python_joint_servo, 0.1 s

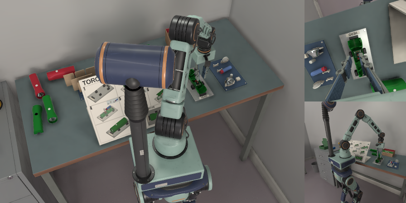R joints 26 26 -10 109 6 45 -49, 412 -256 96, 0 0 -100, -18 98 0, 25. Torso joints 404. Base. Camera -670 190 1355, 61 -11 -79, -21 -98 -3
arm.servo_j([0.449, 0.455, -0.174, 1.906, 0.109, 0.786, -0.861])
arm.gripper.move(0.025)
torso.move(0.404)
base.move(0.000, 0.000, 0.000)

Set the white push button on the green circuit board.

arm.servo_j([0.526, 0.510, -0.179, 1.770, 0.114, 0.870, -0.935])
